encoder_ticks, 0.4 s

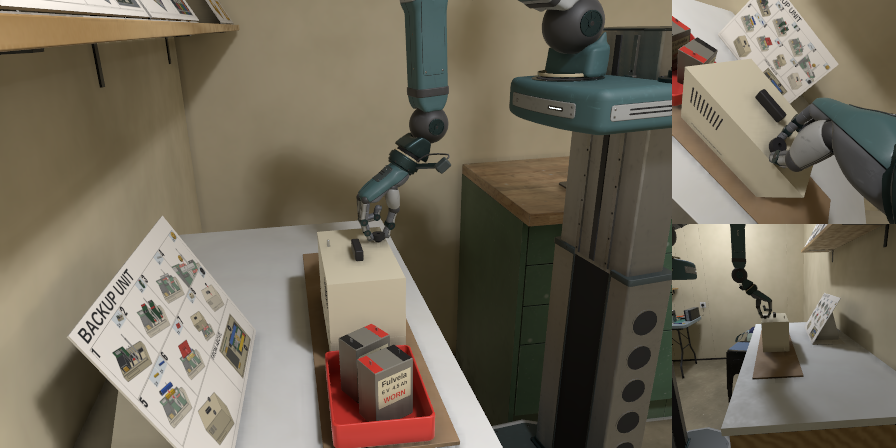R joints -2 51 132 -40 0, 482 30 187, 0 0 -100, 100 4 0, 8, tips 14 31 125, 17 65 126, 7 45 69. Torso joints 952. Camera 785 1007 587, -20 -92 -35, -97 23 -5
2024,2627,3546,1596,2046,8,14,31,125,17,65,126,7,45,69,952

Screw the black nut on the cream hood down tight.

2024,2626,3546,1597,2046,15,17,27,125,14,71,125,7,45,69,953
